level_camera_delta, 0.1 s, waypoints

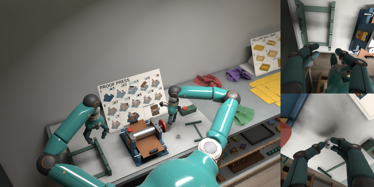R 187 1108 1104, 0 100 1, 36 0 93, 13, tips 0 -15 144, 12 16 146, -12 15 146. L -215 956 837, 0 100 -1, 90 1 44, 42, tips 0 30 145, 12 -29 147, -12 -29 147. Base. Camera 1177, 0 63 78, 100 0 0

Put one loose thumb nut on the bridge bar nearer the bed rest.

R491455496500460499487t500525487i500480491m500480491 L500500500501500499500i500500500m500500500 B500500500
